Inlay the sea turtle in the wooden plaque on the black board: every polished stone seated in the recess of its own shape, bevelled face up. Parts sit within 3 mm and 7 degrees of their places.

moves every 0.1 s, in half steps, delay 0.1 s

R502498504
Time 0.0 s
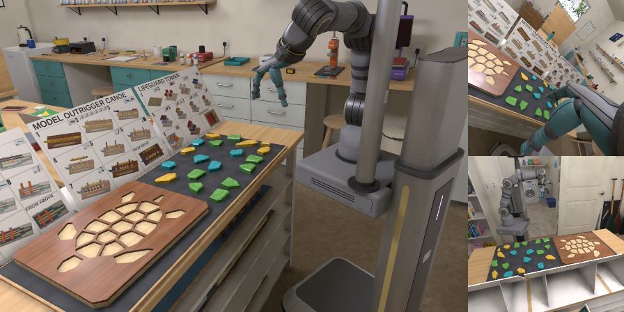C526 R521562449500600500437500578081t513490603i518589604m503590605e588531491

B500503503
B499513511
B498525521
R495502498 B498537531
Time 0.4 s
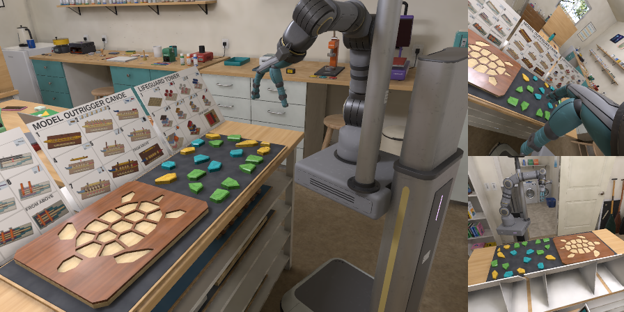C526 R520562446500600500435500576081t513490603i518589604m503590605e586531490

B497548540
B496556547
B494562553
B494565556
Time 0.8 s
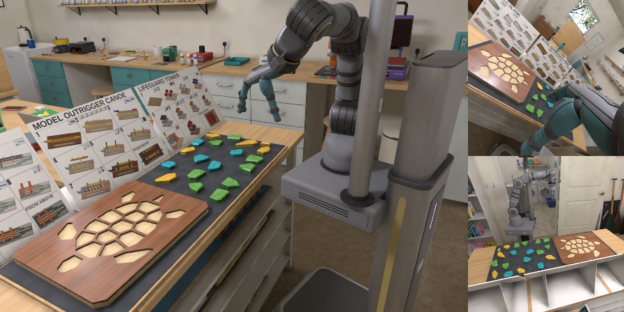C526 R512562420500600500426500568081t513490603i518589604m503590605e574531474

B494566556
B494564554
B495559550
B496552544
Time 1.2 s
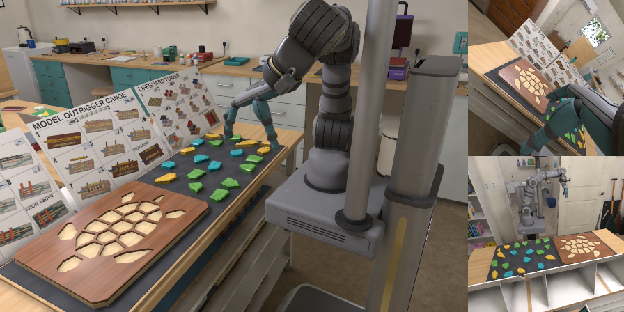C526 R507562384500600500416500555081t513490603i518589604m503590605e559531448

B497543536
B498532527
B499519517
hold
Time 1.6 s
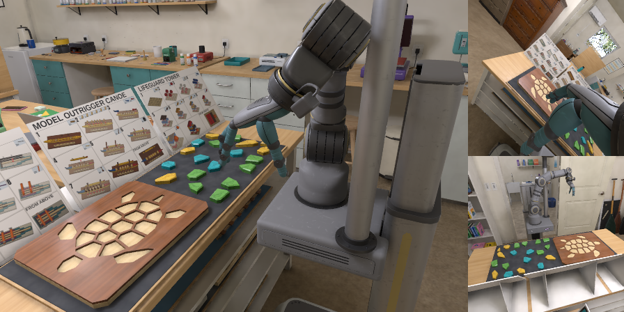C526 R507562363500600500411500546081t513490603i518589604m503590605e552531429

hold
hold
hold
hold
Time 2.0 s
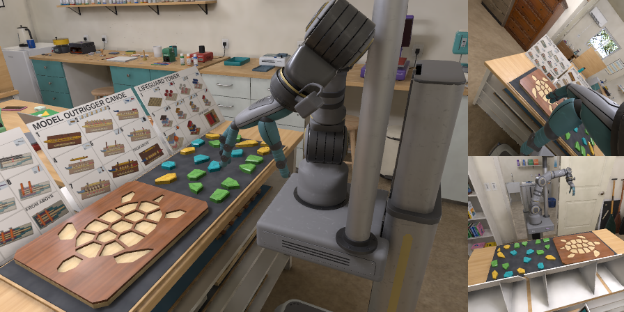C526 R507562363500600500411500546081t513490603i518589604m503590605e551531428

E488498
E462494
E428489
E399484
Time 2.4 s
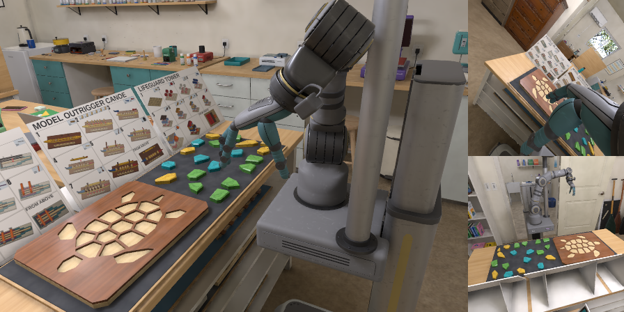C526 R507562362500600500411500546081t513490603i518589604m503590605e551531427

E385481
E390482
E414486
E448492
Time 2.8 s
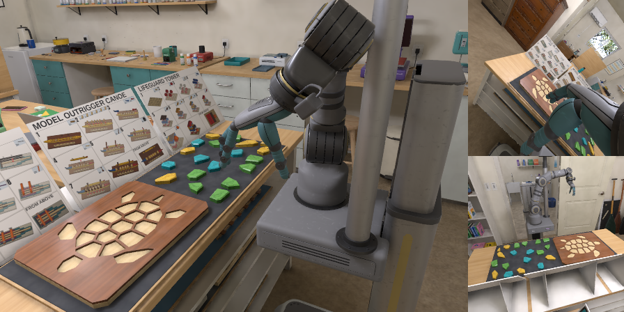C526 R507562362500600500411500546081t513490603i518589604m503590605e551531427

hold
hold
hold
hold
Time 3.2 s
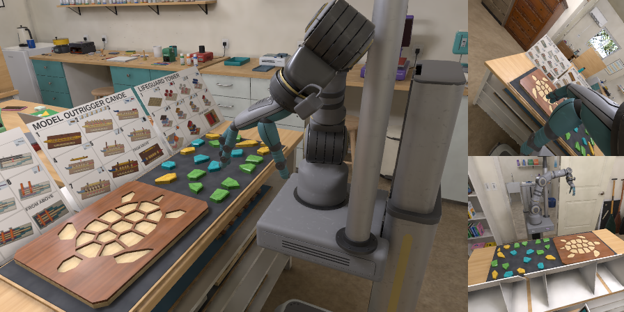C526 R507562362500600500411500546081t513490603i518589604m503590605e551531427

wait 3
Ri499500500m500492500
Ri497500500m500471494
Ri496500500m501454476
Ri496500500m502459464
Rm503478468
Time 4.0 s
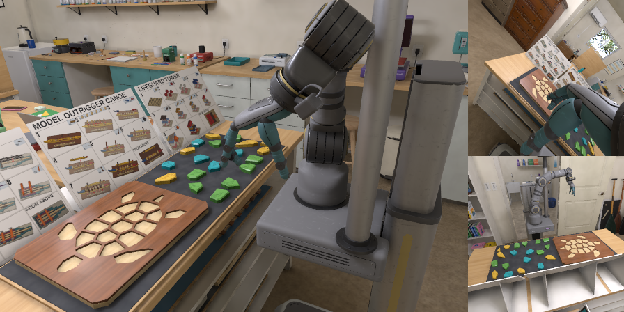C526 R507562362500600500411500546072t513490603i515589604m502559597e551531427

hold
hold
Rm500500495
R499500508500502500500t500503501i500492501
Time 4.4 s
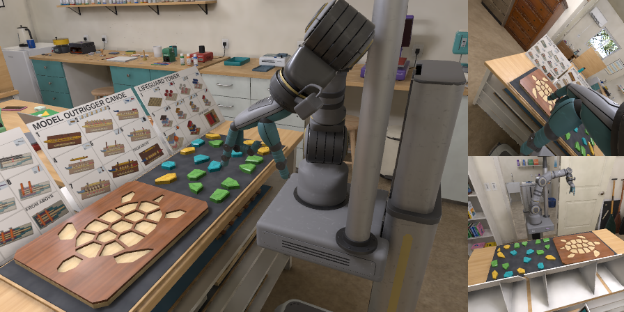C526 R507562362500600500411500546061t513490603i513589604m505537566e551531427

R498510523500508500500t500509501i500491501
R494522544500516500500t500511501i500492501
R492538569500526500500t500506500i500494500
R488552593500536500500t500504500
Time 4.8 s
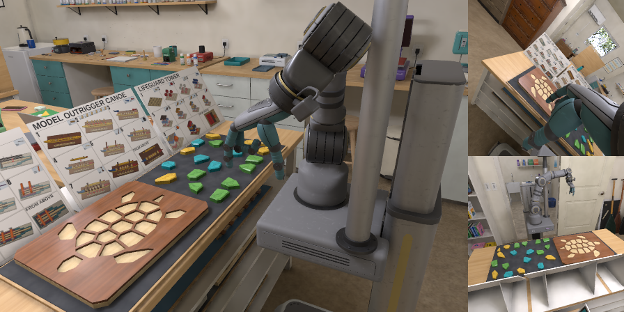C526 R507564365500600500413500549048t513498605i513580605m505537562e551530429

R486566615500546500500i500497500
R485574629500552500500t500502500i500500501
R483580636500556500500t500502500i500501500
R481582640500556500500
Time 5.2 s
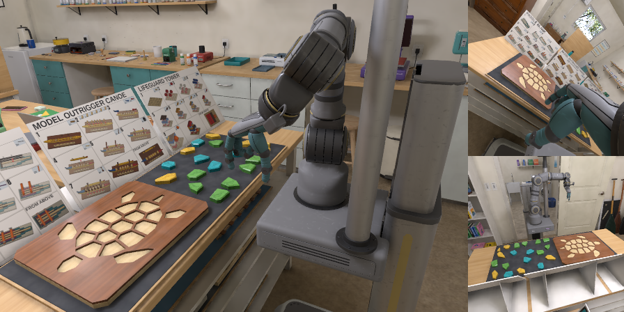C526 R504575384500600500429500570043t513502605i513576606m505537562e554527442

R481582640500558500500
R480582639500558500500
R479582637499558498500
R476582637502556499500i500499500
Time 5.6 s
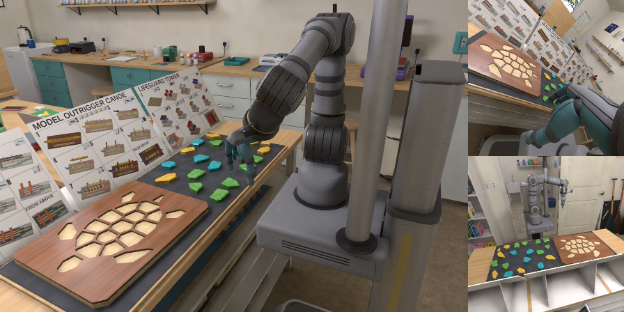C526 R502587403499600500451500587042t513502605i513577605m505537562e556527449

R473582637502556499500
R473582637502556499500
R472582635500558500500
R473582637500558500500
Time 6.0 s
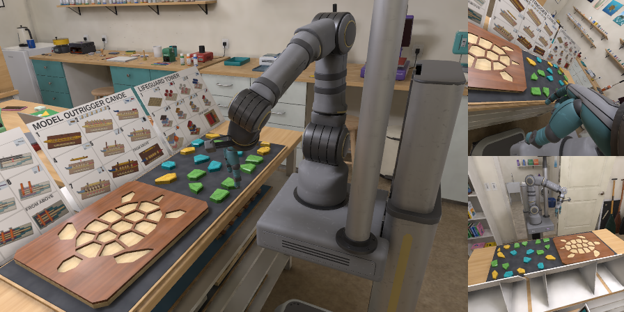C526 R497602427500600500485500599041t513503605i513576605m505537562e556527452

R477584638500556500500
R482584642501556502500
R491584645501556502500
R497580647501556502500
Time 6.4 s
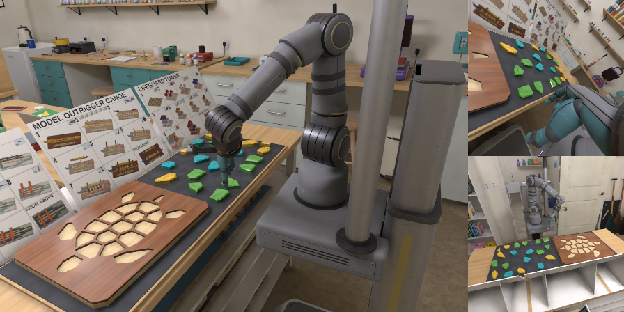C526 R493616450500600500517500599041t513503605i513576605m505537562e551527449

R500572648500556500500
R502564646500556500500e426518467
R500554638501552502500e418524470
R500546622501546502500
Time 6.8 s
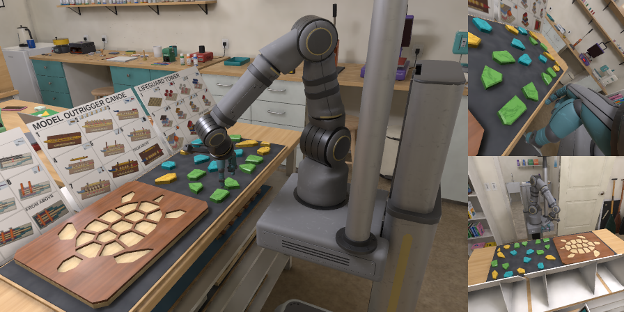C526 R493627470501600499544501590041t513503605i513576605m505537562e543528446

R501544598501536502500
R502544571501526502500
R503540541
R502532522
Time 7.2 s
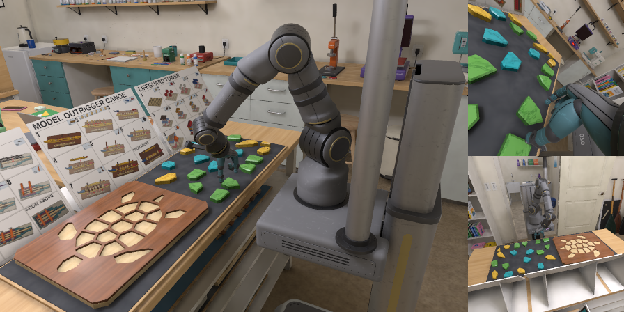C526 R493635487500600499563500578041t513503605i513576605m505537562e530533442

hold
hold
R501502502
hold
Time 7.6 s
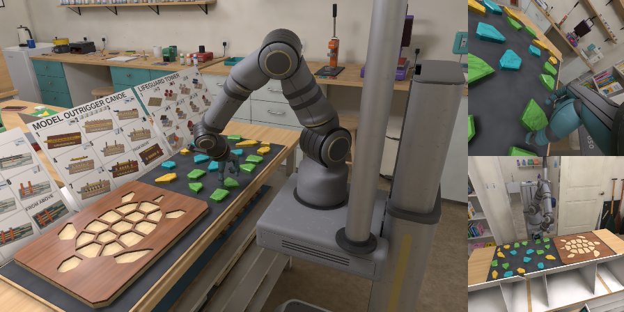C526 R494639490500600500565500576041t513503605i513576605m505537562e526535442

hold
R500518503500506500500i500498500
R503532503500510500500t500504500i500494500
R503532503i500494500
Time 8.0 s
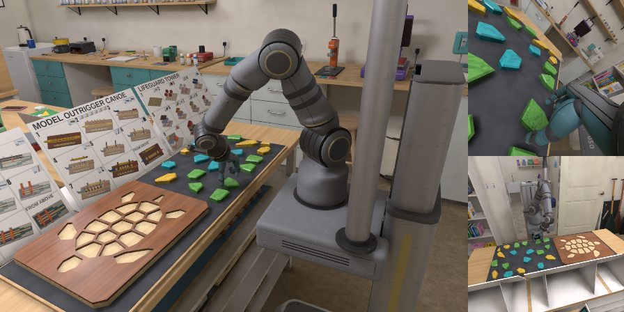C526 R494640490500600500566500575040t513503605i513575605m505537562e524536441

Rt500504500i500494500
Rt500503500i500494500
Rt500503500i500495500
Rt500503500i500495500
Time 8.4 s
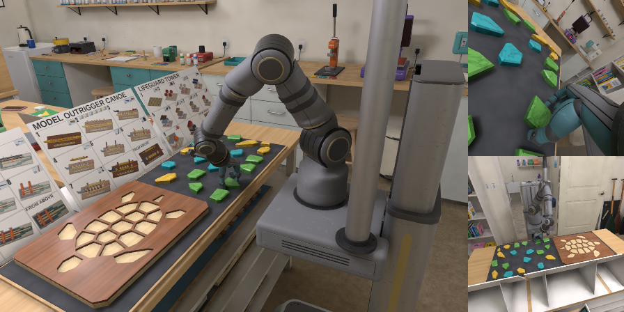C526 R494643490500600500568500573033t513507605i513568605m505537562e522537441

Rt500504500i500495500
R498498501t500504500i500501500
Rt499500500i499500500
Rt500505500i500494500
Rt500510499i501488498m500500497
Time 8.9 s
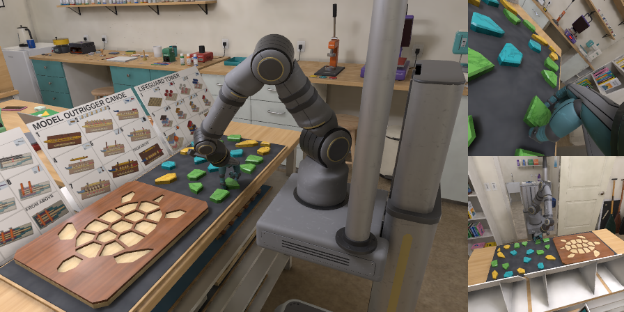C526 R494643490500600500568500573028t513510605i512565605m505537562e522537441

Rt501514498i502486497
Rm500500497
Rt501516497i502486497m500500497
Rt501515498
R501488502m500500497
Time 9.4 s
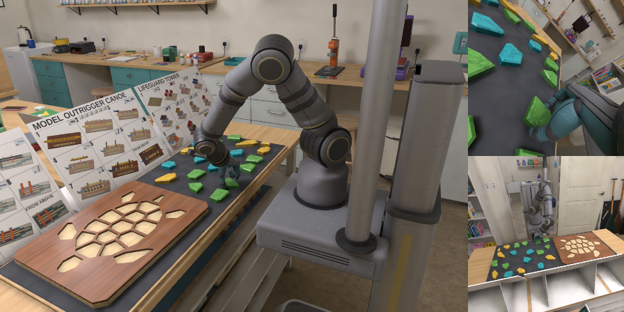C526 R494643490500600500568500573026t513512604i513562605m505537558e522538441

R498470501
R489452496500494500500
R471442490500486500500i501486497m500500498
R448440481500472500500
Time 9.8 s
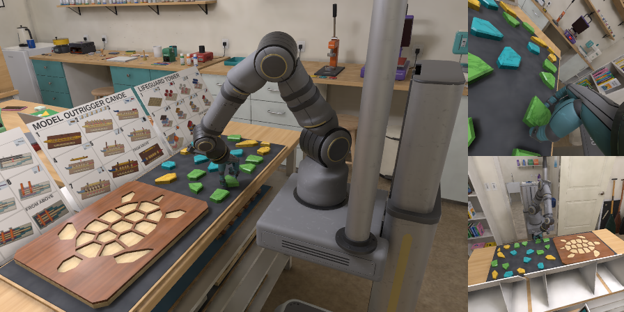C526 R494639490500600500568500573026t513512604i513562605m505537555e525536441

R420444470500458500500
R397456458500442500500m500501498
R376472447500432500500
R363486442500424500500
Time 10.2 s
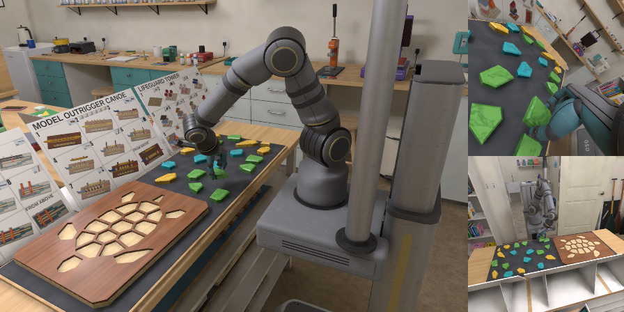C526 R480630484500600500547500588026t513511604i513562605m505538553e528534440

R357494437500420500500
R356498435500418500500
R356500435500418500500
R356500435500418503500
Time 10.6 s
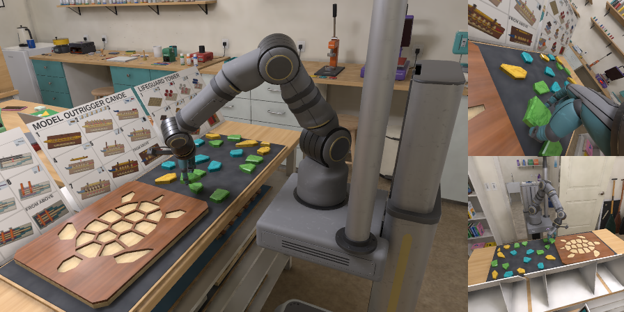C526 R458629474501600500505500600026t513511604i513562605m505538552e522539436

R357500437500416503500
R361500439500420503500
R369500442498424501500
R388508453498436501500
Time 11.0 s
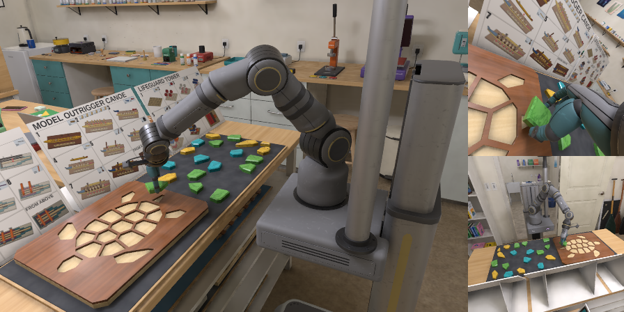C526 R435629464501600500461500592026t513511604i513562605m505538552e514544436

R414522465498450501500
R442532478500466503500
R468534490
R486528496
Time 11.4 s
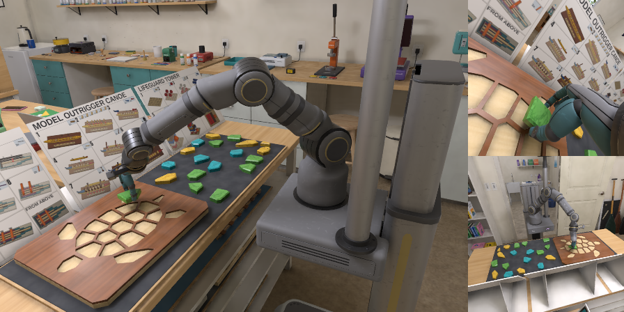C526 R422632458501600500439500579026t513511604i513562605m505538552e510549437

hold
hold
hold
hold
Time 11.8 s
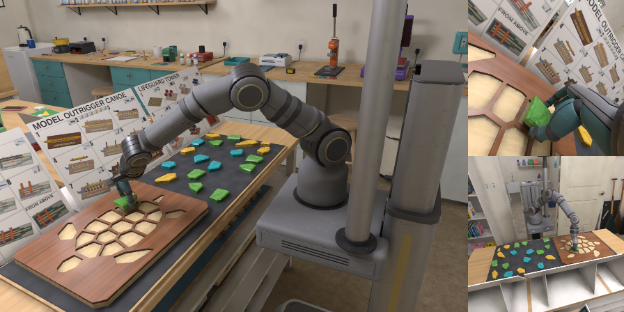C526 R420635457500600500436500577026t513511604i513562605m505538552e508551436

hold
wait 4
R500508503
R498516504500502500500
R498520507
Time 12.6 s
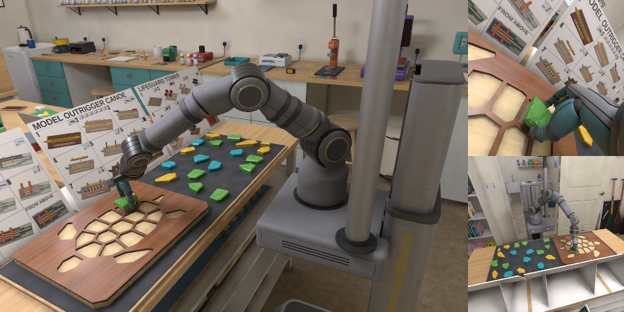C526 R420636457500600500436500577026t513511604i513562605m505538552e507552436

R498514507
R498508504500498500500
R499502498
R502502499500500500500
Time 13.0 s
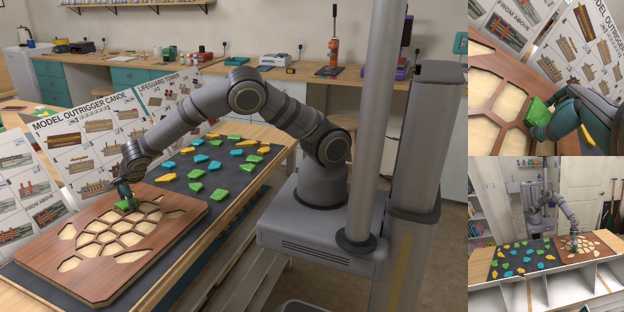C526 R419638458500600501436500577026t513511604i513562605m505538552e507553436

R504502499500504500500
R504502502
R501502502500500500500
hold
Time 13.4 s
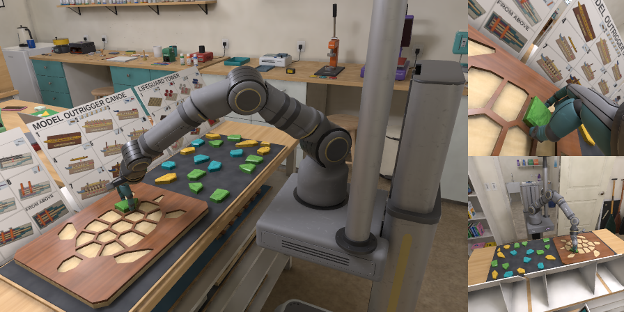C526 R420638458500600501438500578026t513512604i513562605m505538552e507553436

hold
hold
Rt501511499i501490499
R500500503t500504500i500496500
R500498503t500499500i500501500
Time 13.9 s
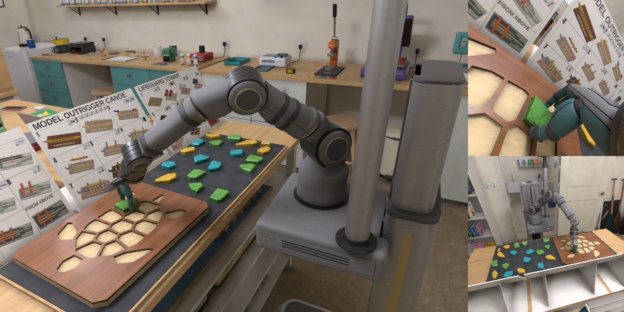C526 R420638458500600501437500577026t513511605i513562605m505538552e507553436

R500494503t500499500
R503478503t500499500i500502500
R505458506t500498500i500502500
R517446517498496501500t500495500i500507500m500499502
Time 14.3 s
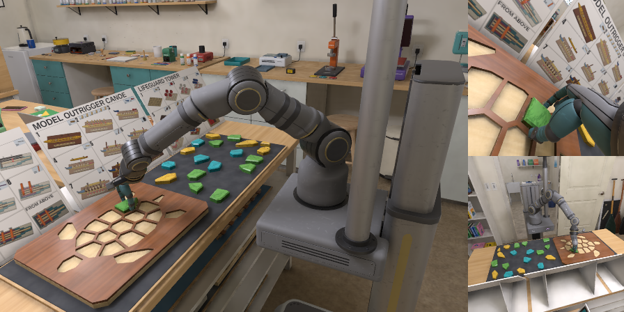C526 R419637458500600501437499577029t513509605i512564605m505538552e507552436

R531444534498490501500t500492500i500511500m500499505
R553460558499484498500t500495500m500498506
R572476578499476498500m500499506
R593490600499470498500m500500505
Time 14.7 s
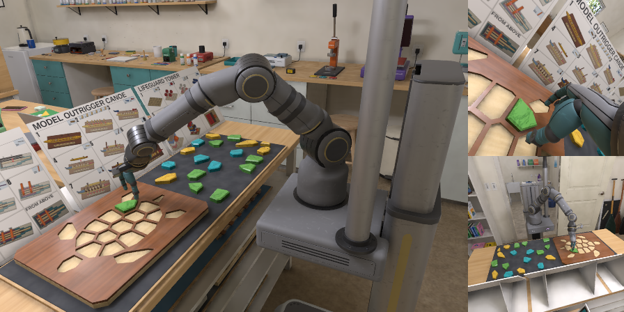C526 R423629462499600500434499575040t513503605i512574605m505537557e512545439

R607496614500466500500
R616500622500464500500
R616500622499464498500m500500501
R603500609499468498500
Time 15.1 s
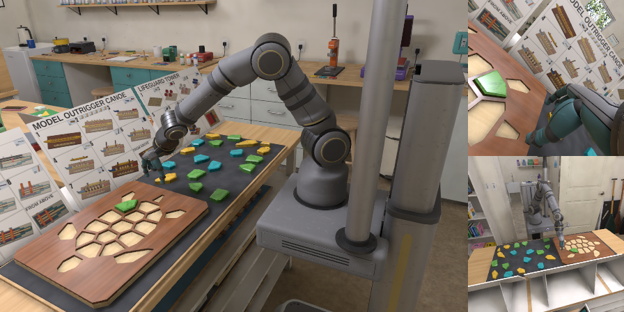C526 R439628479500600500421500562041t513502605i512575605m505537562e523536449

R588498593500474500500
R573498579500476500500
R568498573500478500500e557492562
R567500574500480500500
